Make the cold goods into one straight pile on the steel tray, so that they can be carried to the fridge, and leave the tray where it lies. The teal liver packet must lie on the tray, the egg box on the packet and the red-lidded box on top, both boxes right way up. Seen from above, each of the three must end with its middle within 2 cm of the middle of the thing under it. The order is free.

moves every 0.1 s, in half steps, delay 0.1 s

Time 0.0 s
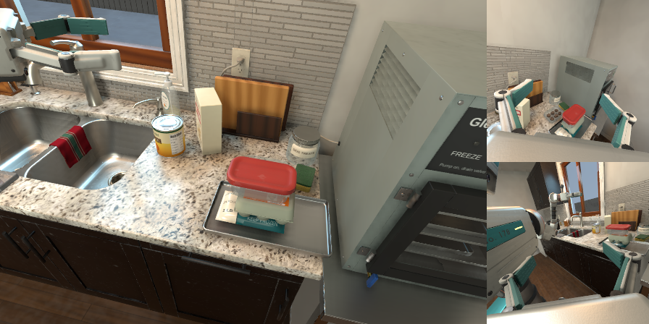C541 R527579206435507576576499565144e542642114 L451536358589507546546503411144e367611319

hold
L507508501499502503500
L520522503498506508500
L543546508498514517500
L564572513496524525496
L581592514493530533500
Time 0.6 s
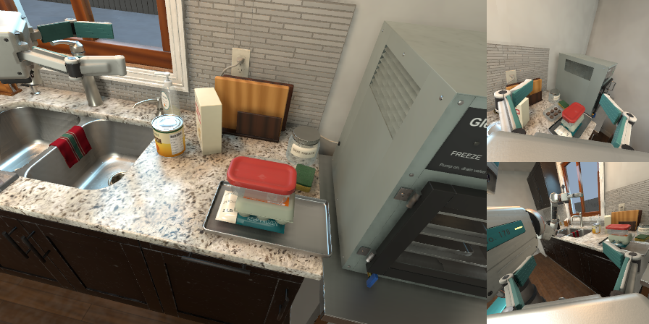C541 R527579206435507576576499565144e542642114 L453539358590511543543505410144e367611319

L589602517493532536500
L591604516494532538500
L591604516493534536496
L588602515491534537500
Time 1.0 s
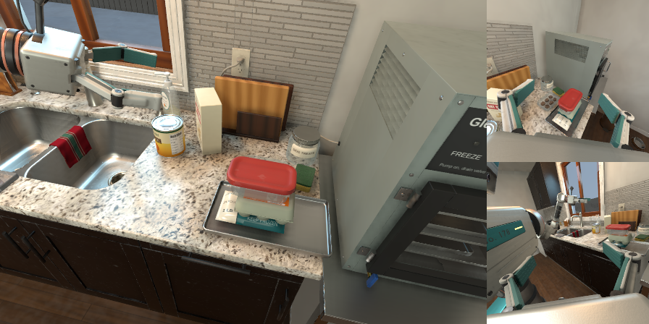C541 R527579206435507576576499565144e542642114 L467554361592529527526508404140e365605321

L586600514492534539500
L571584513495528532500
L552564512496518523500
L537546509498512513500
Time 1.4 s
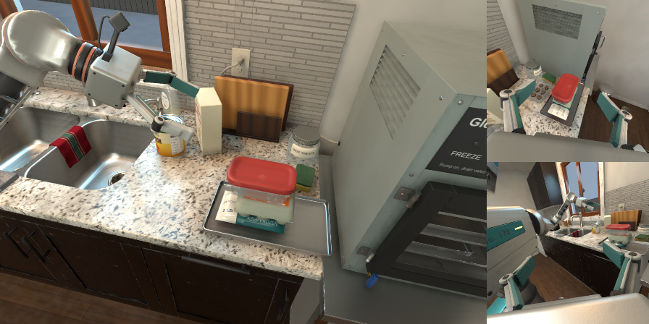C541 R527579206435507576576499565144e542642114 L481570363587549508505507400136e365589326

L532536505499508510500e492412507
L530534504498508508500e481374499
L526534506498508508497e478322485
L529536511498506508500e500318484
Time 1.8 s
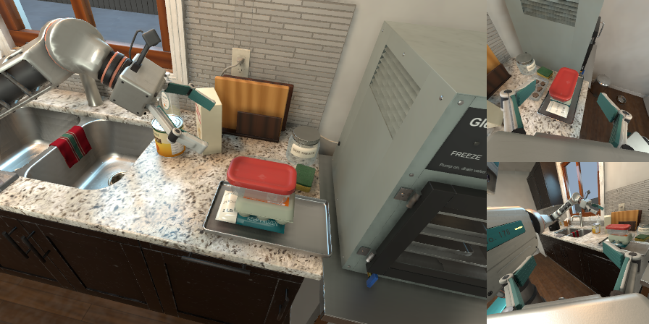C541 R527579206435507576576499565144e542642114 L488578364583556501498505400136e362567327

L536540515498506508500e530348492
L544546514499506510500e555392504
L550550511499508510500e568422511
L553556509500510512500e579436515
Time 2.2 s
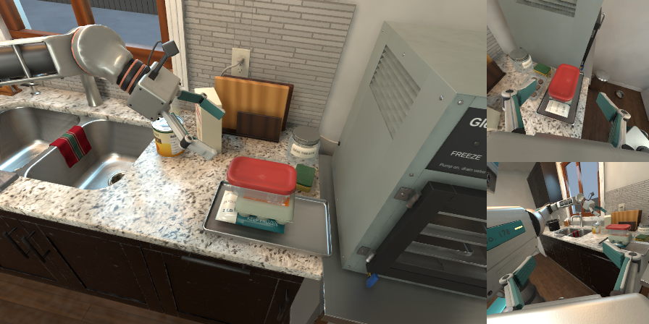C541 R527579206435507576576499565144e542642114 L493585366580560497493504400133e369546327

L563568511499514514500e606436519
L573580512498516517497e630448524
L571578513498516517500
L558564509498512513500
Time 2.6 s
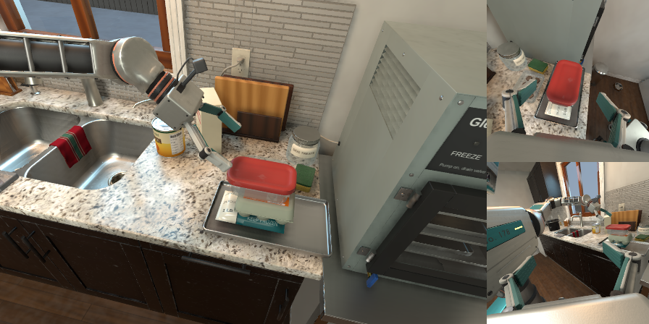C541 R527579206435507576576499565144e542642114 L502594367575566491487502401133e382538329

L532538505498508508500
L514516501
hold
hold
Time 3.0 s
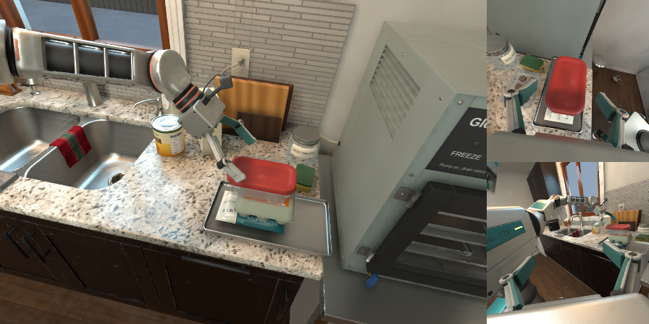C541 R527579206435507576576499565144e542642114 L509602368570570486481500402130e395537332

hold
hold
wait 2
L512514498500500500496
L527530494500500500488
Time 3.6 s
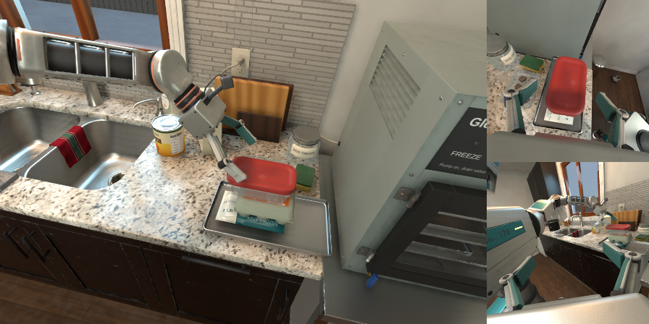C541 R527579206435507576576499565144e542642114 L509602368570570486481500402130e395537332

L547550490
L562562488
L559558488
L547546490
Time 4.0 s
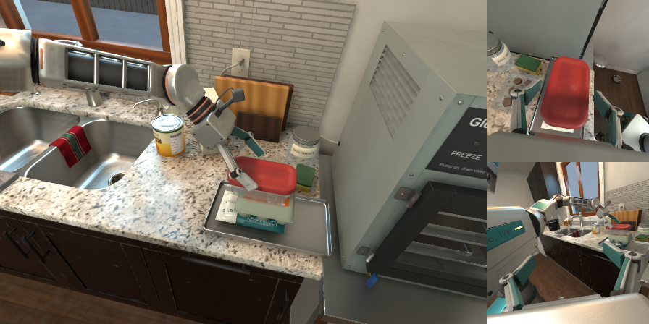C541 R527579206435507576576499565144e542642114 L518611367569571486480499402118e404540333

L529528495
L514516497501500497497
hold
hold
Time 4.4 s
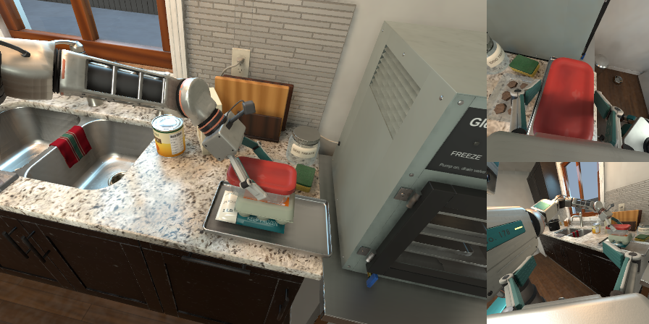C541 R527579206435507576576499565144e542642114 L521615366570570486480500402118e407542334

L502500499500500500500
L502500499500500500480
hold
hold
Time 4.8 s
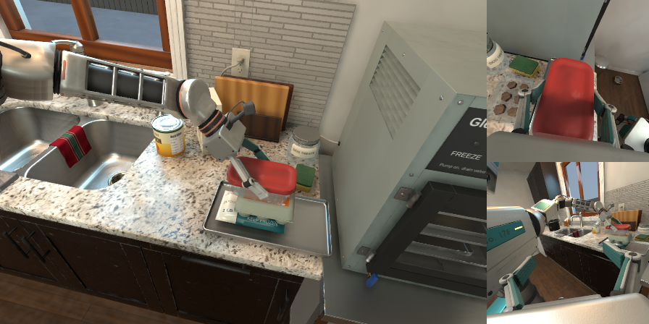C541 R527579206435507576576499565144e542642114 L522615366570570486480500402097e407542334

L498502501500500500497
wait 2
L504494500
L511486499
L523486496
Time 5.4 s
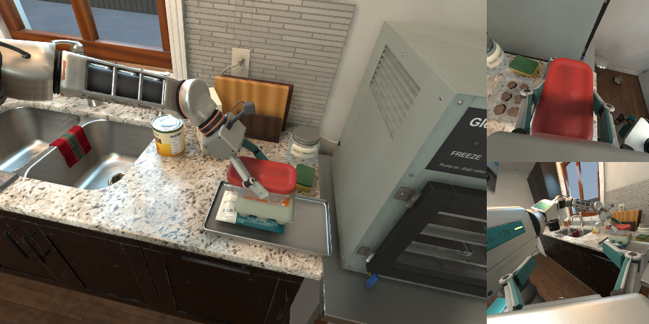C541 R527579206435507576576499565144e542642114 L522614366570570486480500402097e407541334

L533492493
L528504493
L519512497
L509510500
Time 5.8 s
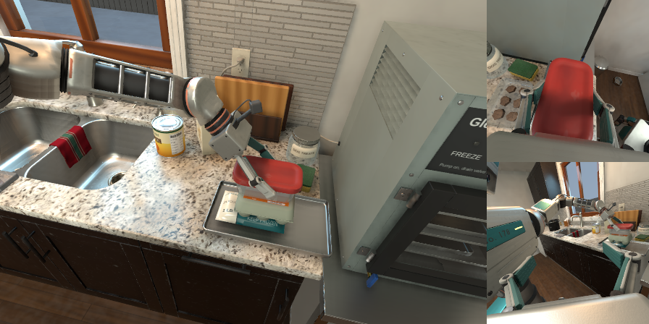C541 R527579206435507576576499565144e542642114 L526614365570570486480500402097e411541334

hold
hold
L500502500
hold
hold
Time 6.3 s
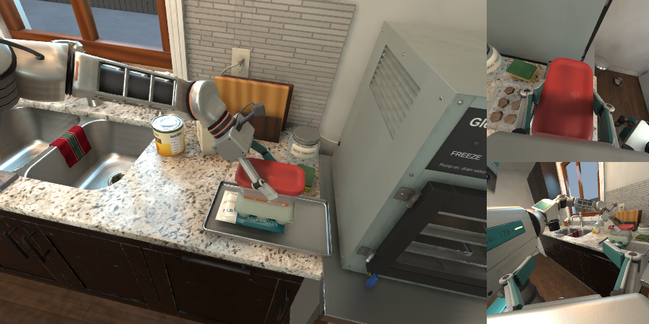C541 R527579206435507576576499565144e542642114 L527615365570570486480500402097e412542334

L500502500500500500519
hold
hold
hold
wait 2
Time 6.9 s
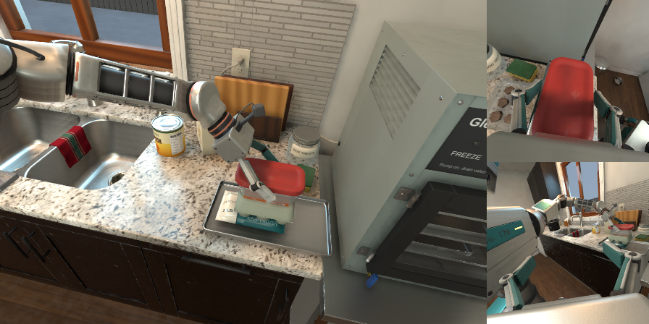C541 R527579206435507576576499565144e542642114 L527615365570570486480500402116e412542334

L492500502500500500504
L478502505
L453510510500500500510
L424520515
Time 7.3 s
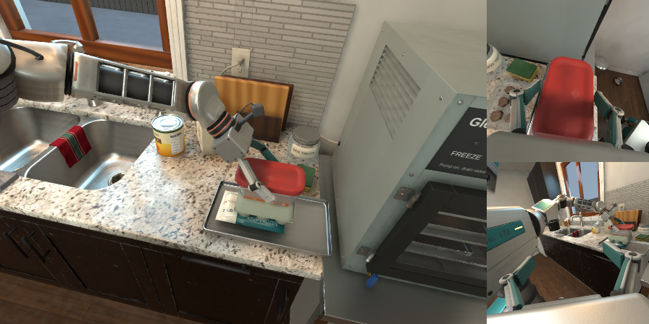C541 R527579206435507576576499565144e542642114 L525615365570570486481500402124e409542334

L407542517499500498500
L407568517500500496500
L424578512499500494500
L448572508499500494500
